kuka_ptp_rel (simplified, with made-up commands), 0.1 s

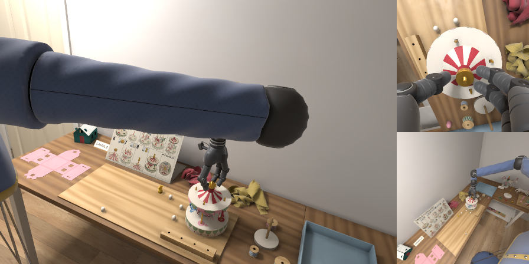R joints 85 46 -103 96 -74 -6 143, 765 -324 975, 0 -1 -100, 100 -6 0, 41, tips 0 -32 176, 15 32 178, -15 31 178. Torso joints 896. Base. Camera 16 -803 1645, 71 54 -45, 64 -76 10

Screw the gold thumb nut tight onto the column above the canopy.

PTP_REL {A1 0.81, A2 -0.17, A3 -1.20, A4 -0.04, A5 0.46, A6 0.52, A7 -10.16}
GRIP(42.4)
